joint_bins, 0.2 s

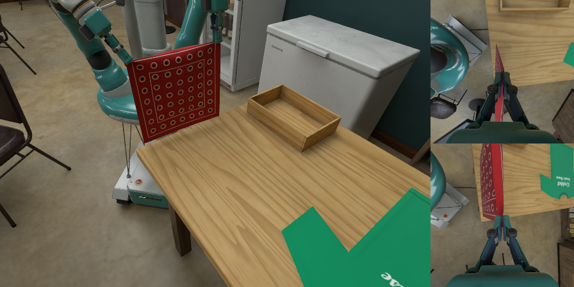R joints -41 35 54 12 81 -97, 443 149 1148, 0 57 -82, 68 60 42, 2. L joints 5 -23 90 -25 102 -63, 238 389 1153, 11 9 -99, 75 65 14, 2. Torso joints 432. Camera 1106 508 1470, -73 -9 -68, -15 99 3

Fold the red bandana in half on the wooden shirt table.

128 128 128 128 128 128 6 128 128 128 128 128 128 0 128
